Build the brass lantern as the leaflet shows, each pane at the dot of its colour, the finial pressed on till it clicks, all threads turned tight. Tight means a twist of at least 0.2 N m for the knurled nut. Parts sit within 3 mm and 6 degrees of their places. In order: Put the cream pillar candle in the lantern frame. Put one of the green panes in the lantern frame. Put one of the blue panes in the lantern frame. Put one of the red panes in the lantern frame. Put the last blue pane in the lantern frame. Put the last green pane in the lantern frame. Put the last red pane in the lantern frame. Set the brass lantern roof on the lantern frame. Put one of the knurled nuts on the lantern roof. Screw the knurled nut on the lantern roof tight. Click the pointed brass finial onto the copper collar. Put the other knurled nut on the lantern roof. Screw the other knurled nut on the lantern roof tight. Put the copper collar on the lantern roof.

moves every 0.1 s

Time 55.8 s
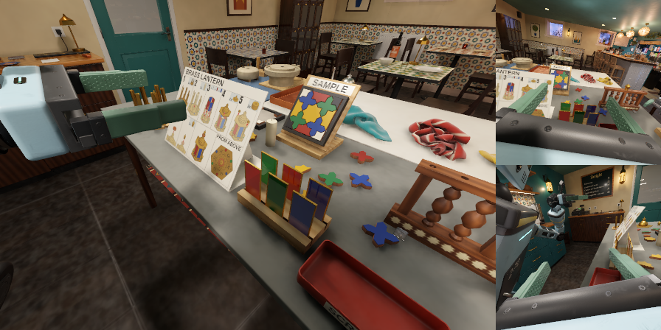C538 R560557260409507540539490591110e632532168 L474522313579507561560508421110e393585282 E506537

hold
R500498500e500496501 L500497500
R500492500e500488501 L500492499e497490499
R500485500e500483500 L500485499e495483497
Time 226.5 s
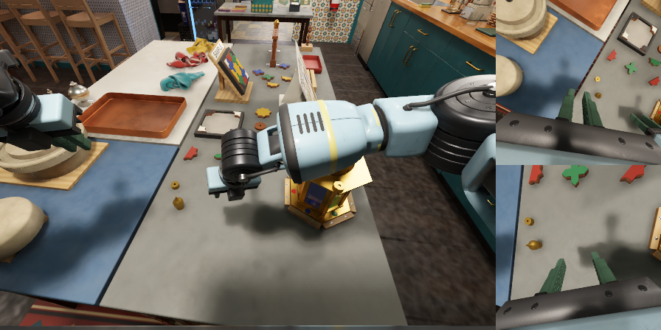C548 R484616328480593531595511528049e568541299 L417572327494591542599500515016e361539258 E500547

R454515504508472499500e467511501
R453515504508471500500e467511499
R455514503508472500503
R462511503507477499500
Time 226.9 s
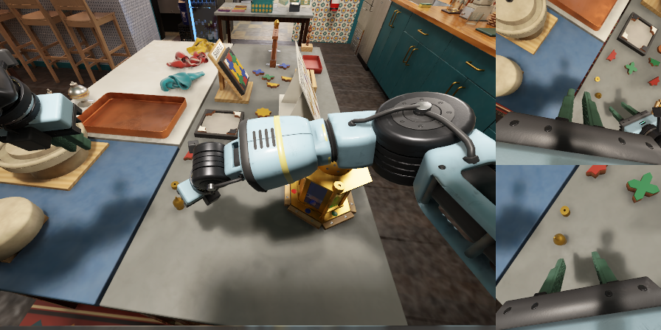C548 R464622329468590530574504567052e553547299 L417572327494591542599500515016e361539258 E500547

R473509502505483499500
R486505501503491500500
R496502501501497501500
hold
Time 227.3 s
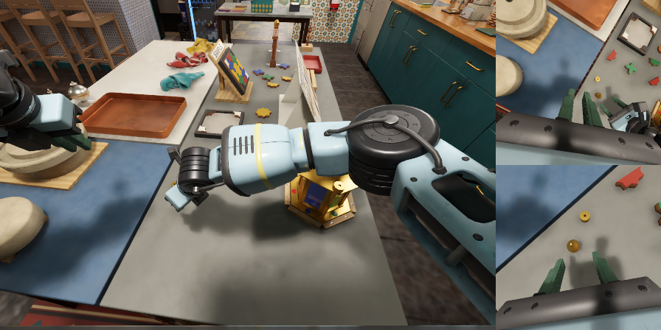C548 R456625330464589529562500579052e547550299 L417572327494591542599500515016e361539258 E500547

hold
R492506502
R484513503
R483518504
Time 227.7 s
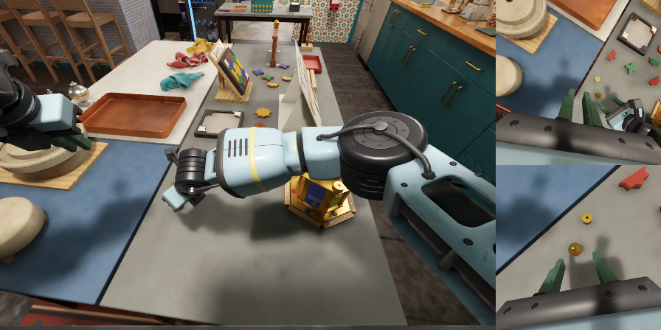C548 R454627331463589528562500579052e543553298 L417572327494591542599500515016e360539258 E500547

R486519506
R490518506
R493515505
R496508503
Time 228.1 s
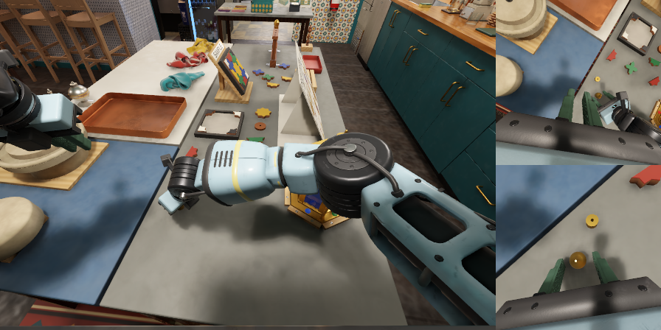C548 R448636334464589528562500579052e536559295 L417572327494591542599500515016e360539258 E500547

hold
hold
R501500500500500500460
R501500500500500500460
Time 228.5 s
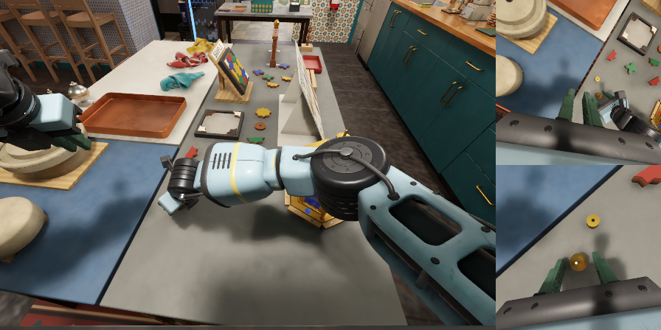C548 R448636334463589528562500579045e536560295 L417572327494591542599500515016e360539258 E500547

R500500500500500500460
R500500500500500500469
hold
R500500500
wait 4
R500485500500501500500 L506512506497500500503
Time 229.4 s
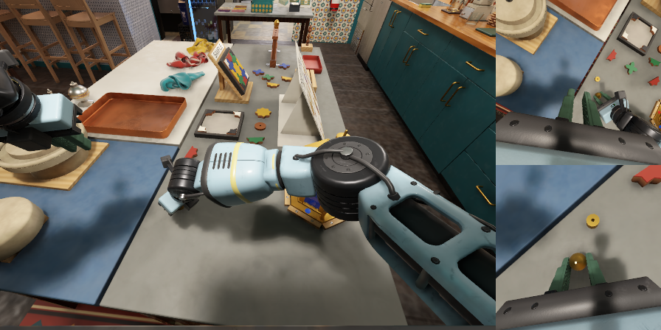C548 R448636334463589528562500579029e536560295 L417572327494591542599500515016e360539258 E500547

R503469500500503500500 L512525513494501499508
R519462496500507500500 L519537519492501499500
R537465490500510500500e536463512 L523545522490501498506
R550470486500512500500 L525548524489501498500
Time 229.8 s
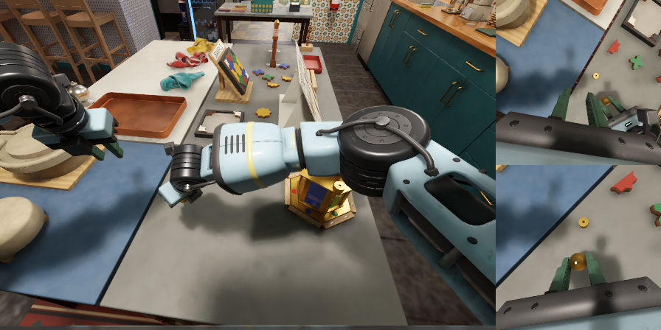C548 R456621331466588533569500572029e546547298 L425588334496595530599500514030e367543269 E500547

R556476484499513500500 L524548524490501499506
R558478483499513500500 L524548524490501498500
R558478483499513499500e548476498 L524547524489501498505e533516531
R558478485499513499500e547476494 L524547524489501498500
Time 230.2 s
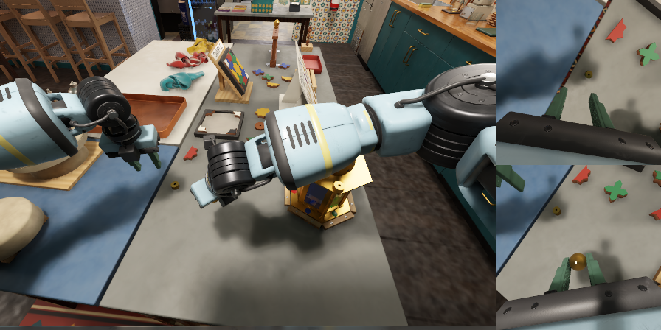C548 R478612324472588538581500559029e568536299 L434606343498599516599500513041e381551283 E500547

R560478486499514500500e549480490 L523545523490501498503
R560478489499514500500e550482486 L518536518493501499500
R560477492500513499500e549483482 L512523513496500499500
R561478494500514499500e551484477 L506512506498500500500
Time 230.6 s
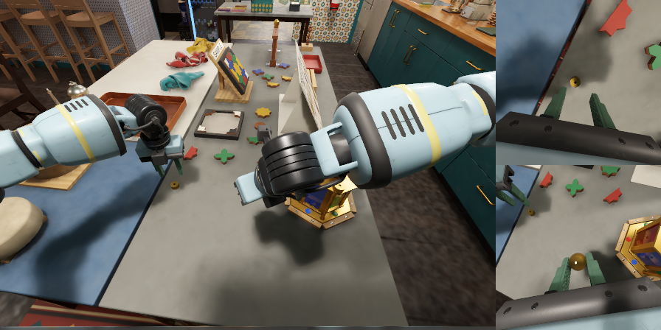C548 R507600318481588543592500539029e590527292 L444624352500600501599500512044e395558292 E500547

R561478497499514500500e552486472
R561477501499514500500e550488469 L500499501
R562480502499514499500e547493465
R561477506500514499500e546496462
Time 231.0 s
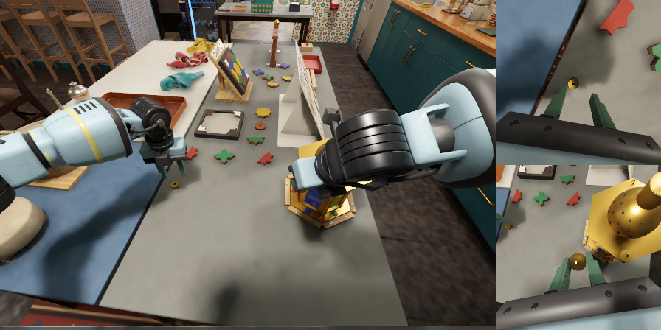C548 R533590317491589546598501519029e612522278 L445626352500600500599500512044e397558293 E500547

R562477509500514499500e540499461
R562478510499515500500e537502460
R561477511500515500500e532504461
R560478511500514499500e526507465
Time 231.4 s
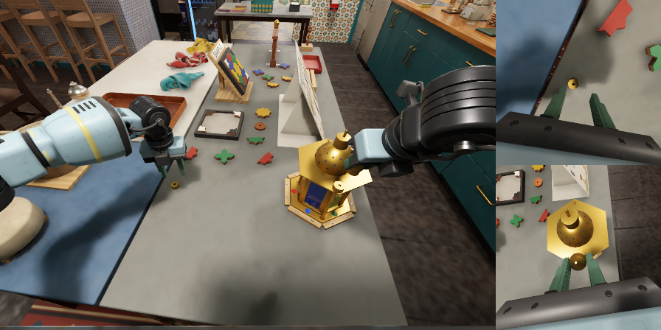C548 R560580320500589546600501498029e628523260 L445626353500600500599500512044e397558293 E500547

R558479510500513499500e521507468
R546483508500511500500
R533488506500508500500
R517494504
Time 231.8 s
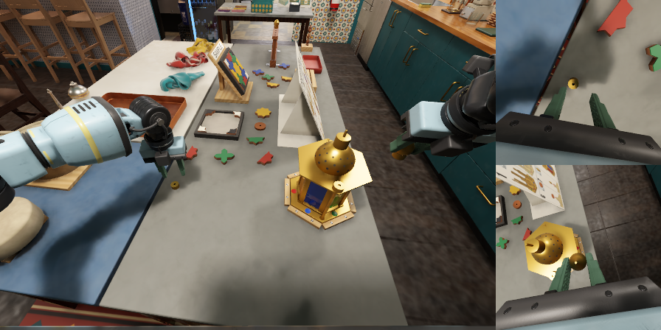C548 R581573323508589545598501482029e635526249 L445626353500600500599500512044e397558293 E500547

hold
hold
R500499500
L500501500
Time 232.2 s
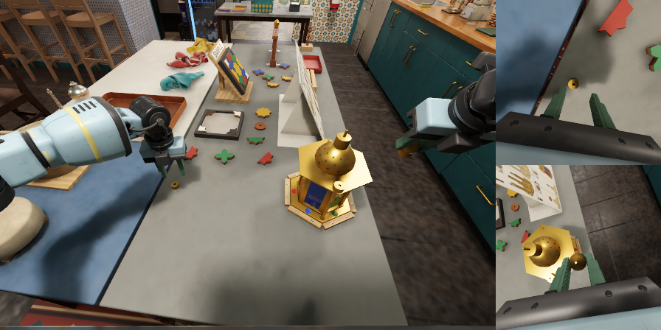C548 R582572324509589545598500481029e635527248 L445626353500600500599500512044e397558293 E500547

L496509499
L492518497
L492523497
L495524498
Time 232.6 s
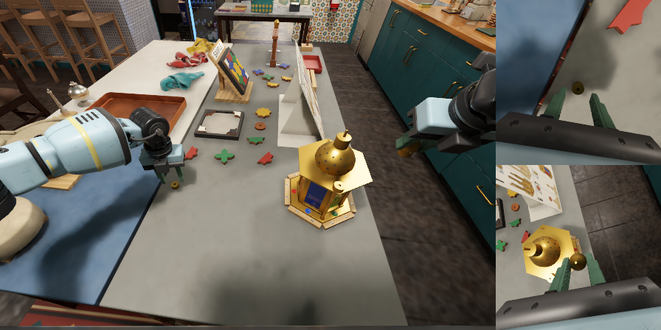C548 R582572324509589545598500481029e635527248 L442634352500600500599500512044e396561292 E500547

R500500500 L499521500
L500517500
L500509500
L500503500
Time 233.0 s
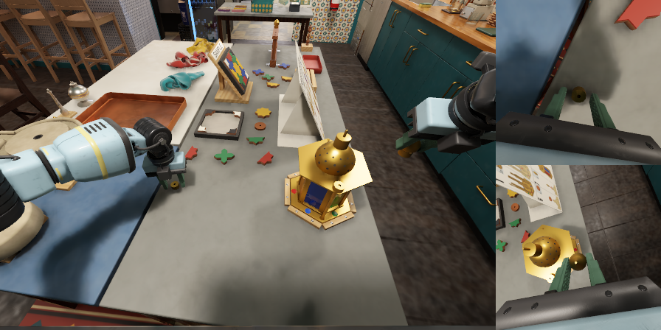C548 R582572324509589546598500481029e635527248 L442640352500600500599500512044e397565291 E500547

hold
L500500500500500500460
L500500500500500500460
L500500500500500500460
L500500500500500500470
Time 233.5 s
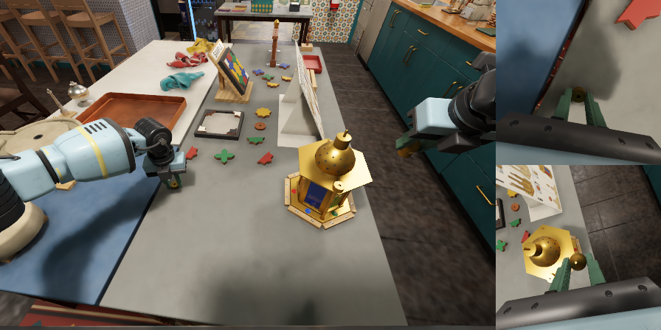C548 R582572324509589545598500481029e635527248 L442640352500600500599500512025e397565291 E500547

hold
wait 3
L500486500
L500469499
L498454498
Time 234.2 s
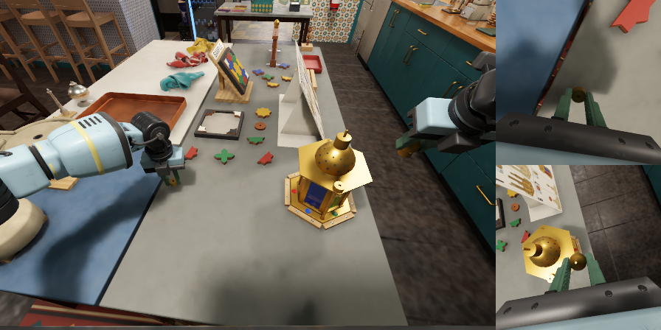C548 R582572324509589545598500481029e635527248 L442633352500600501599500511025e396562291 E500547

L496446494499499499500
L489444486
L482449478
L477452473500499500500
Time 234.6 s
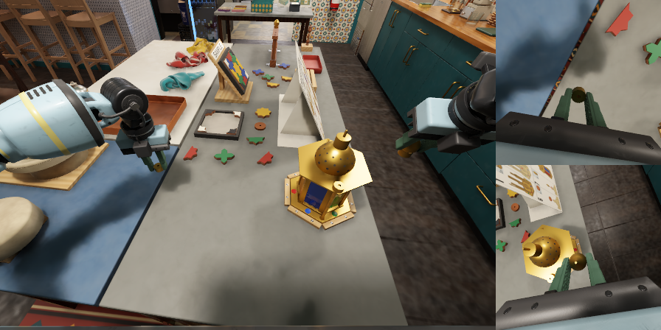C548 R582572324509589545598500481029e635527248 L438612348500600500599500512025e386552287 E500547

L476453470e471477477
L475453470499499500500
L475454470
L475455470499499500500
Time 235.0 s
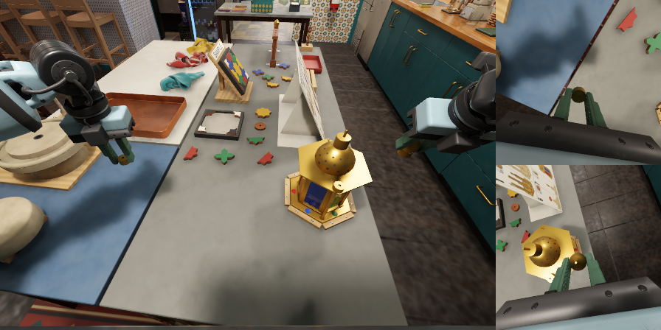C548 R582572324509589545598500481029e635527248 L425589334500600501599500514025e373543276 E500547

L477457472499499500500
L481465478
L487475484499499500500
L493488492
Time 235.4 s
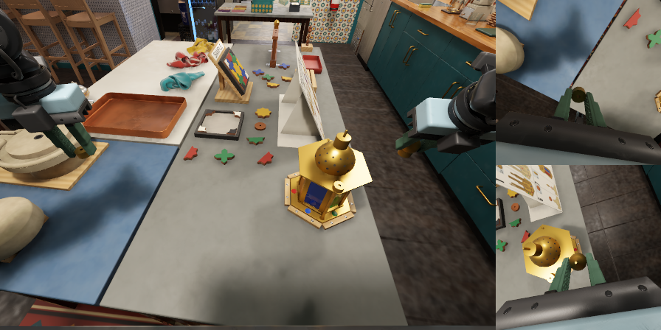C548 R582572324509589546598500481029e635527248 L417574324500600500599500515025e367538268 E500547

L498496498
hold
hold
B500500497
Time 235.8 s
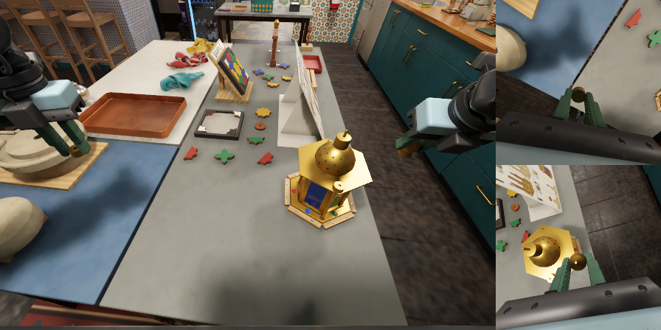C548 R582572324509589545598500481029e635527248 L416573324500600500599500516025e367538268 E500547

B501500490
B503500479
B505501467
B507501456
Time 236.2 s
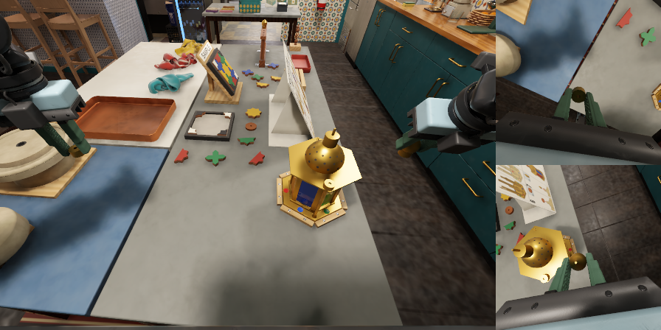C548 R582572324509589546598500481029e635527248 L416573324500600500599500516025e367538268 E500547

B508501447
B508501440
B509502434
B510502428
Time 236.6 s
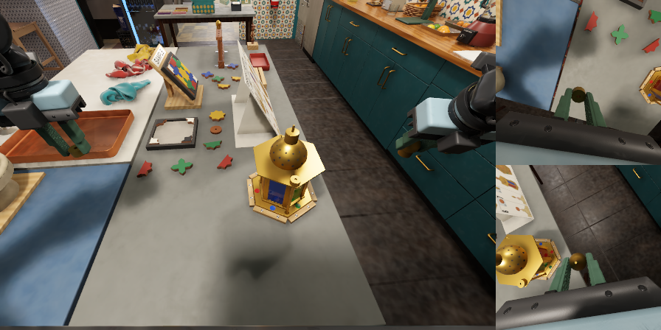C548 R582572324509589546598500481029e635527248 L416573324500600500599500516025e367538268 E500547

B511501425
B511501424
B511501425
B510501427
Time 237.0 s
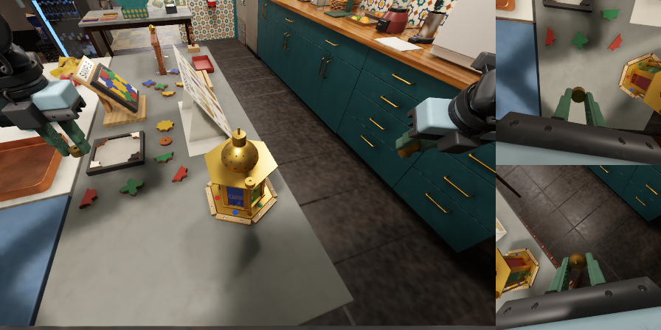C548 R582572324508589546598500481029e635527248 L416573324500600500599500515025e367538268 E500547

B510502429
B509502435
B508501443
B507501451
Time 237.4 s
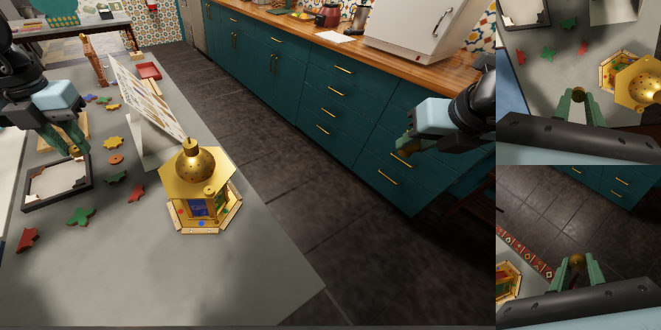C548 R582572324509589546598500481029e635527248 L416573324500600500599500516025e367538268 E500547

B506501460
B504501470
B503500481
hold
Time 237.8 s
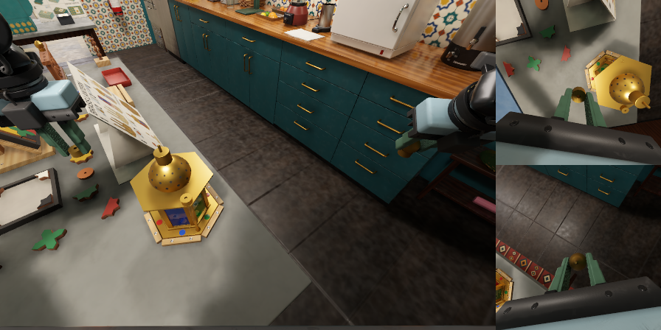C548 R582572324509589546598500481029e635527248 L416573324500600500599500516025e367538268 E500547

hold
hold
hold
hold
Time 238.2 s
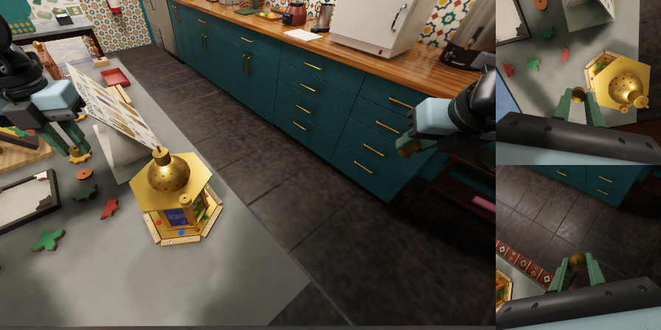C548 R582572324509589545598500481029e635527248 L416573324500600500599500516025e367538268 E500547

hold
L501504512500495500500
L503509525500490500500
L506516537500484500500
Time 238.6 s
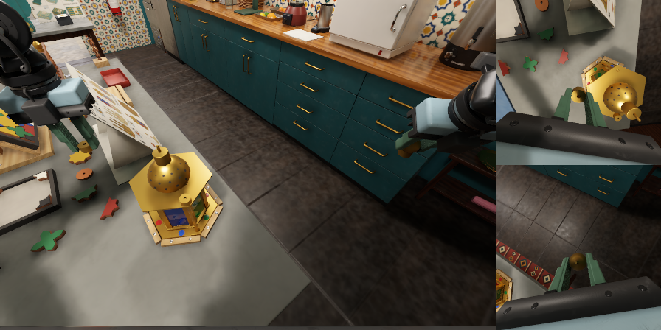C548 R582572324509589546598500481029e635527248 L418576331500600500597500526025e369538271 E500547

L510520544501480500500
L521524539501477500500
L533526529501475500500
L541526515501477500500
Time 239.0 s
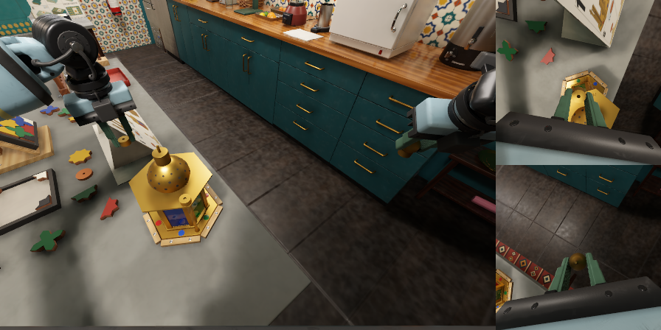C548 R582572324509589545598500481029e635527248 L429587346500600500581500558025e381542283 E500547

L543524503500480500500
L536519498500485500500
L525512499500490500500e511502508
L513506499500495500500
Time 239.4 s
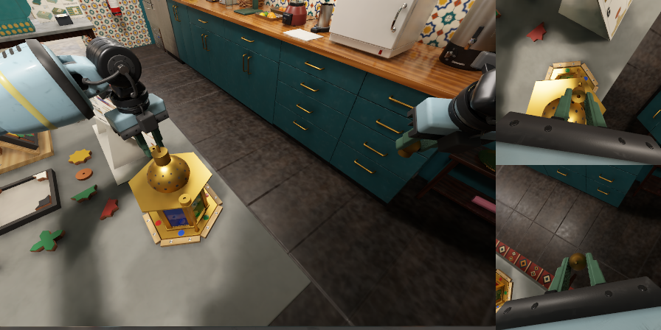C548 R582572324509589545598500481029e635526248 L443594345500600500568500573025e389544289 E500547

hold
L500499500
hold
L499501501
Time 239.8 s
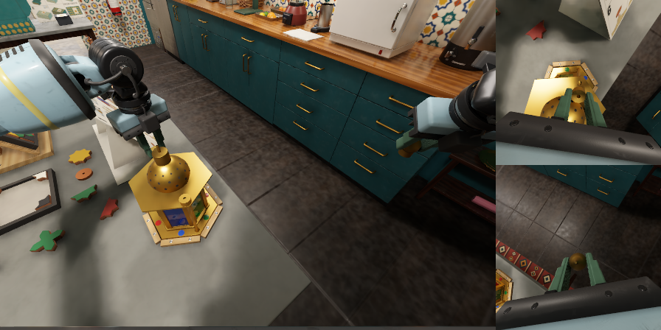C548 R582572324509589546598500481029e635527248 L443594345500600500568500574025e389544289 E500547

L496505503
L493509505
L494510504
L497508502
